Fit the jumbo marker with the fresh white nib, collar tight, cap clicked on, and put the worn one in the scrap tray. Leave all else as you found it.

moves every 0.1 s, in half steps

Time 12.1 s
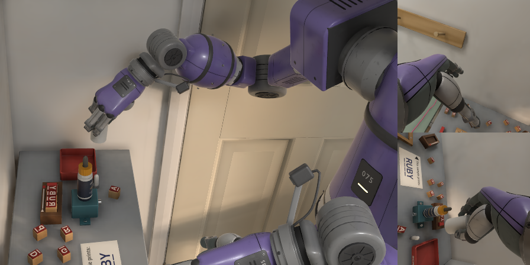C534 R473666490459588525447499415028t515524624i524567626m506568625r490542556e565643529 L515629367443565550569505572096t515512623i521394624m504394625r487393622e607659358

R532576579500518500500
R529584569502518499500
R527592563502518499500
R522596554500516500500
R517604545500516500500e542528469
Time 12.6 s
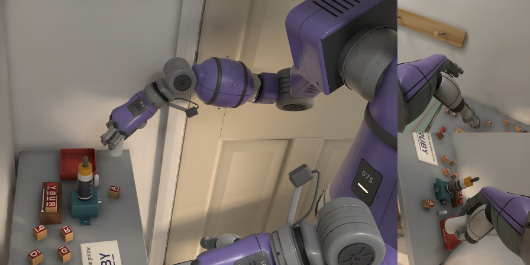C534 R480689507464588530435500424028t515524624i524567626m506568625r490542556e582648526 L515629367443565550569505572096t515512623i521394624m504394625r487393622e607659358

R512600532500516500500
R509594520500514500500
R505570509503510501500
R501546502
R500520500500500500500
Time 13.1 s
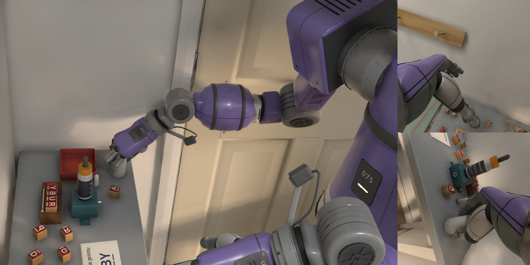C534 R481708511467588534429500430028t515524624i524567626m506568625r490542556e586654519 L515629367443565550569505572096t515512623i521394624m504394625r487393622e607659358

hold
hold
hold
R502502499500498500500t502520495i499489497m499490497
Rt500499500i500499500m500499500
R500502500500498500500i500501500m500501500
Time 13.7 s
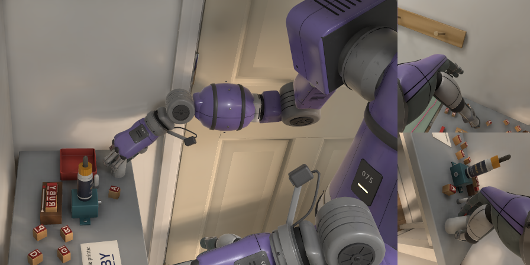C534 R482708511466588533429500429031t514522625i524567626m506568626r490542556e586653520 L515629367443565550569505572096t515512623i521394624m504394625r487393622e607659358

Rt500499500i499502500m501502500
R500500500t500500499i500503500m500502500
Rt500499500i500503500m500503500
Rt501494499i500508499m500508499r500499504
R500496500t501489500i500512499m500512499r500499505
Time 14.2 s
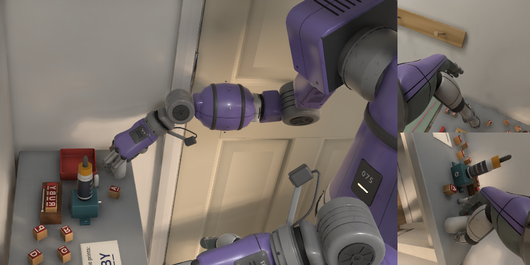C534 R482708511466588533430500429041t515518624i524574625m506575625r490541558e586653520 L515629367443565550569505572096t515512623i521394624m504394625r487393622e607659358

R500478500t500491500m500509500r500499505
R499460498t500495500r500499505
R498450497499502498500t500499500r500499505
R496450493496506498500
R490458483492516498500
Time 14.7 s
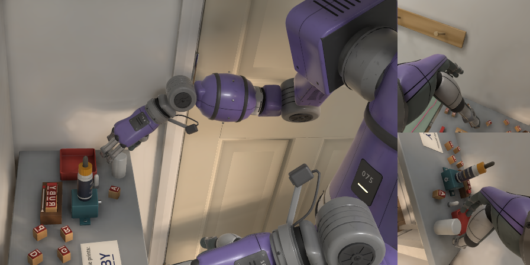C534 R481697510468589533428499431056t515511624i524582625m506582626r490540566e586652521 L515629367443565550569505572096t515512623i521394624m504394625r487393622e607659358

R484466472487526498500
R483470466485532497500e478536446
R483470463484534496500e473536442
R483470463485534495500
R481470463485534495500
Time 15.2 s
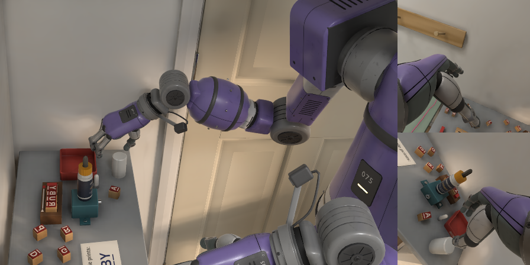C534 R477689501480594528411494455056t515511624i524582625m506582626r490540566e580660509 L515629367443565550569505572096t515512623i521394624m504394625r487393622e607659358

R480470461484532496500
R482472462484532496500
R482472462484534496500
R482472462484534496500
R481474463484534496500
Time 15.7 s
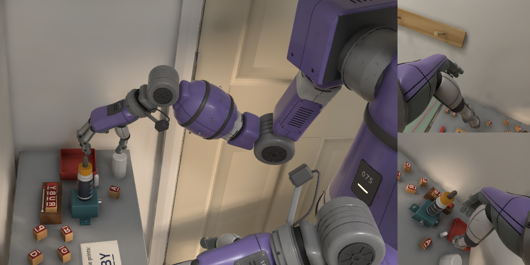C534 R473682490491598518401493485056t515511624i524582625m506582626r490540566e570664495 L515629367443565550569505572096t515512623i521394624m504394625r487393622e607659358

R481474463484534496500
R482476462485532495500e459498457
R482476462485532495500e460494470
R481478463485532495500e460492470
R481482463486532496500e463492473
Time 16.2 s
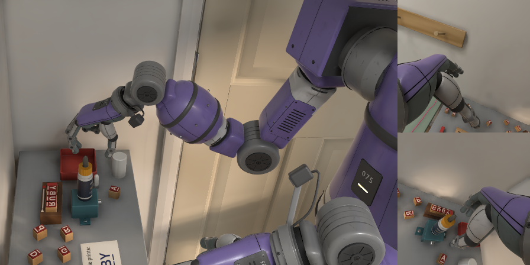C534 R468676480499600505401498516056t515511624i524582625m506582626r490540566e559664484 L515629367443565550569505572096t515512623i521394624m504394625r487393622e607659358

R485488467489526497500e473492481
R491496477492520498500e482496490
R494500490495528499500e487498489
R498500497497542499500e485496490
R499498498500564500500e478492485
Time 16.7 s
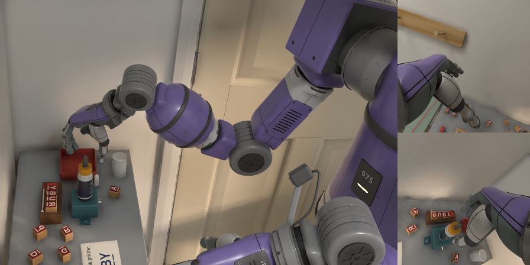C534 R466675476500600500411500546056t515511624i524582625m506582626r490540566e553662480 L515629367443565550569505572096t515512623i521394624m504394625r487393622e607659358

R500500500500586500500e465486467
R500502500500594500500
R499500498501596502500
R499500498502598499500
R497500499502598499500
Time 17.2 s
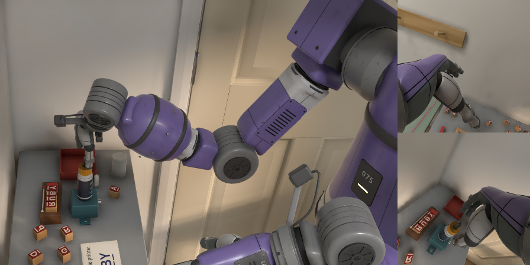C534 R466675476500600500476500597056t515511624i524582625m506582626r490540566e543657466 L515629366443565550569505572096t515512623i521394624m504394625r487393622e607659358

R498500501500598500500e443444418
R499500503500598500500e444430408
R500500500500596500500e440414417
R499500498502594499500e434404439
R499500498502582499500e439408466
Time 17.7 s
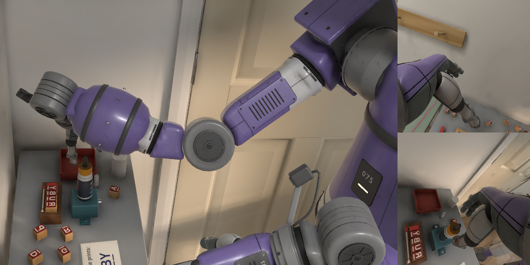C534 R466675476500600500559500581056t515511624i524582625m506582626r490540566e527637446 L515629366443565550569505572096t515512623i521394624m504394625r487393622e607659358

R501502497500568500500e447424489
R500500500500542500500
R500500500
hold
hold
R498512501t500504500i500497500m500497499
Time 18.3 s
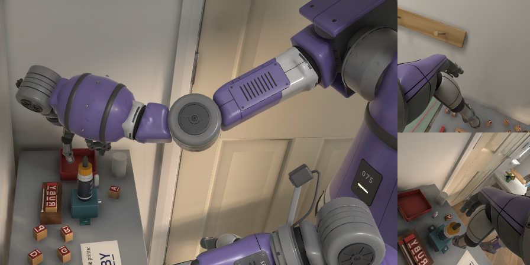C534 R466675476500600500577500564056t515511624i524582625m506582626r490540566e519627445 L515629367443565550569505572096t515512623i521394624m504394625r487393622e607659358

R498526501t500506500i500495500m500495499
R499536503i500495500m500495500
R501538502t500504500i500495500m500496500
R500534500t500504500i500495500m500496500
R499526498i500496500m500495500
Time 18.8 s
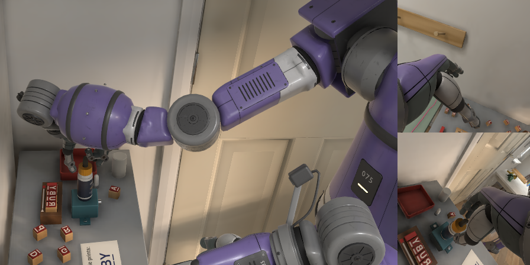C534 R466683476501600500577499564042t515518624i524575625m506575625r490540566e519629448 L515629367443565550569505572096t515512623i521394624m504394625r487393622e607659358

R498514501t500504500i500496500
R500508500t500503500i500496500m500496500
Rt500504500i500496500m500496500
Rt500504500i500496500m500496500
Rt500504500i500496500m500496500
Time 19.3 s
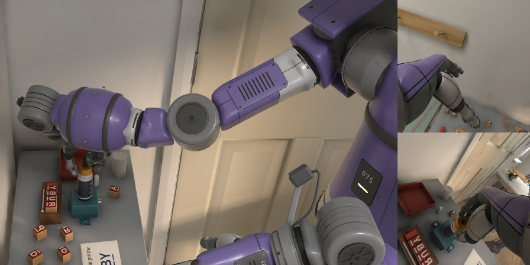C534 R466686476500600500577500564030t515523624i524569625m506569625r490540566e519629448 L515629367443565550569505572096t515512623i521394624m504394625r487393622e607659358

Rt500504500i500496500m500496500
Rt500504500i500496500m500496500
Rt500504500i499501500m500501500
R500500500500498500500t500503499i499498499m500498499
R500500500500486500500t501512496i499493498m500494497r500500498
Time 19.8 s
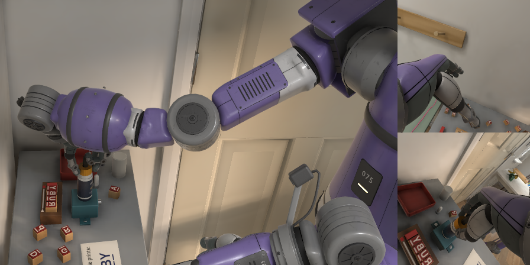C534 R466685476500600500576500565025t515527624i524567625m506567625r490540566e519629448 L515629367443565550569505572096t515512623i521394624m504394625r487393622e607659358

R501500502500466500500t502521493i499488497m500488496r500500497
R499498503500436500500t502524492i498487496m500488495e555564487
R499498503501408502500i498488497r500500497e579598512
R498498501501392502500t499524492m500490496r500500497e590610542
R497498499500390500500e586592552
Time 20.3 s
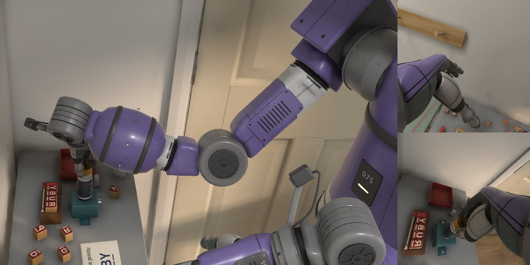C534 R466685476500600500516500599021t517528624i523565625m506564624r490540561e535647449 L515629366443565550569505572096t515512623i521394624m504394625r487393622e607659358

R499498498500390500500r500501497
R500498500500388500500
R498498501501392502500e565552592
R498498501501392502500t501523492r500501498e548538650
R500498500500392500500e538518663
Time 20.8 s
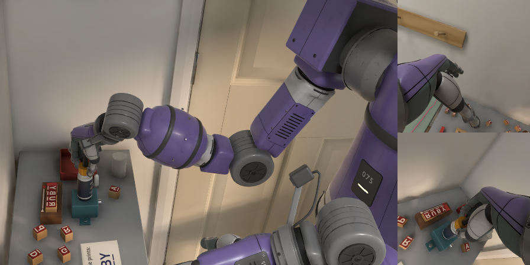C534 R466685476499600501427499568021t514529624i524565625m506565625r490542558e553662472 L515629367443565550569505572096t515512623i521394624m504394625r487393622e607659358

R501498502499392498500
R500498500499392498500r500501499
R500498500497392499500
R501498502497394499500
R501498502497394499500
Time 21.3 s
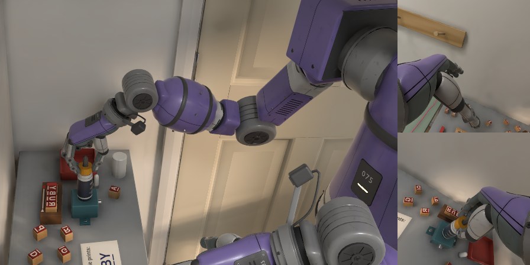C534 R466685476500600501403500477021t514529624i524565625m506565625r490543556e557659502 L515629367443565550569505572096t515512623i521394624m504394625r487393622e607659358

R500498500499392498500
R498498501499396498500
R498498501497406499500t504523492m499488495e449452532
R498496501497422499500
R500496500497452499500
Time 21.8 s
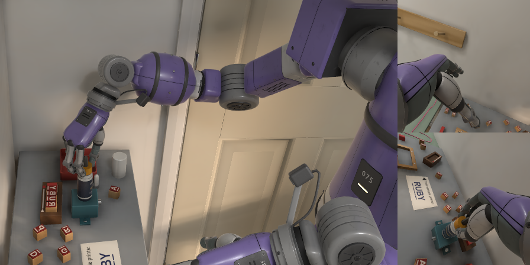C534 R466685476500600500451500413021t516529624i524565625m506564625r490543556e547646516 L515629367443565550569505572096t515512623i521394624m504394625r487393622e607659358

hold
hold
R500498500500500500500
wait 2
R500498500500502500500t501518494i499491497m500492497
R502498499500504500500t500506498i500497499m500497499
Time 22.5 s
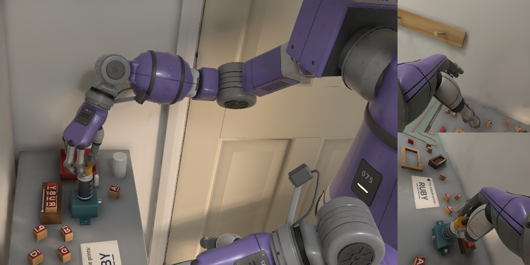C534 R466685476500600499453500412021t516528624i524565625m506565625r490543556e545645516 L515629367443565550569505572096t515512623i521394624m504394625r487393622e607659358

R502498499500508500500t500499500i500501500m500501500
R500498500500516500500t500499500i500501500m500501500
R500498500500532500500t500499500i500502500m500502500
R502500499502550499500t500498500i500502500m500502500
R502502499502574499500t501497500i499504500m500504500e543536482
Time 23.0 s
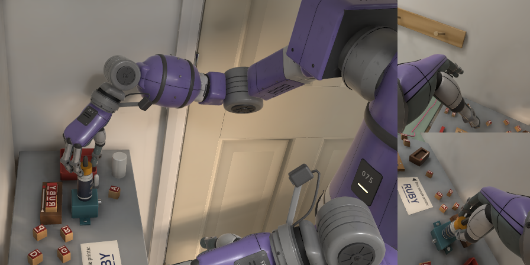C534 R466685476500600500429500429028t515525624i524568625m506568625r490543556e549647516 L515629367443565550569505572096t515512623i521394624m504394625r487393622e607659358

R502502499500592500500m500502500
R501500497501602502500t500498500i500502500m500502500r500499504
R499500498501606502500r500498506e525552420
R499500498500604500500r500498507
R499500498500604500500t499500500m501501500r500499505
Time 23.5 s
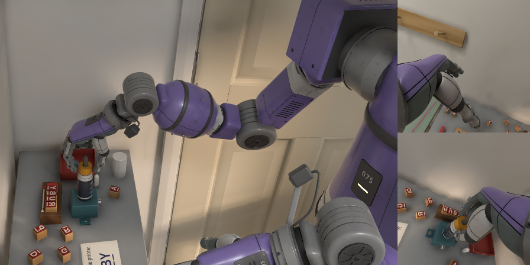C534 R466685476500600499401500513032t516523624i524570625m506570625r490541563e557660500 L515629367443565550569505572096t515512623i521394624m504394625r487393622e607659358

R499500498502604499500r500499504
R501502497502604499500r500500502
R501500497502604499500
R500500496502604499500
R498500497502602499500e440470417
